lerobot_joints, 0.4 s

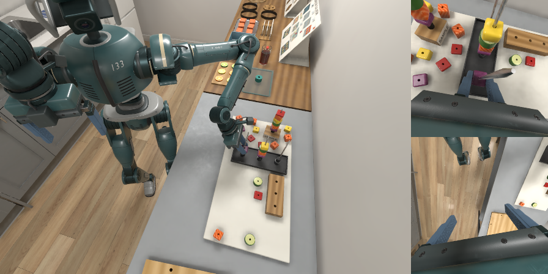R joints 140 7 -108 72 -41 98 -120, 417 -2 1292, 0 0 -100, 0 100 0, 110. L joints 74 96 -98 131 -138 80 109, 322 484 938, 24 49 -84, 89 -45 -1, 30. Torso joints 438. Base. Camera 742 250 1659, -57 9 -81, 18 98 -1
{"right_j1.pos": 139.6, "right_j2.pos": 7.5, "right_j3.pos": -108.1, "right_j4.pos": 71.8, "right_j5.pos": -40.8, "right_j6.pos": 97.6, "right_j7.pos": -120.4, "right_grip.pos": 100, "left_j1.pos": 73.7, "left_j2.pos": 96.1, "left_j3.pos": -97.7, "left_j4.pos": 131.4, "left_j5.pos": -138.0, "left_j6.pos": 80.4, "left_j7.pos": 109.3, "left_grip.pos": 28, "t1.pos": 438.1, "forward.pos": 0.0, "left.pos": 0.0, "turn_left.pos": 0.0}

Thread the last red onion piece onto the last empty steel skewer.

{"right_j1.pos": 139.5, "right_j2.pos": 7.5, "right_j3.pos": -108.1, "right_j4.pos": 71.8, "right_j5.pos": -40.8, "right_j6.pos": 97.6, "right_j7.pos": -120.4, "right_grip.pos": 100, "left_j1.pos": 73.5, "left_j2.pos": 95.7, "left_j3.pos": -97.8, "left_j4.pos": 131.2, "left_j5.pos": -138.0, "left_j6.pos": 80.3, "left_j7.pos": 109.5, "left_grip.pos": 44, "t1.pos": 438.2, "forward.pos": 0.0, "left.pos": -0.2, "turn_left.pos": 0.0}
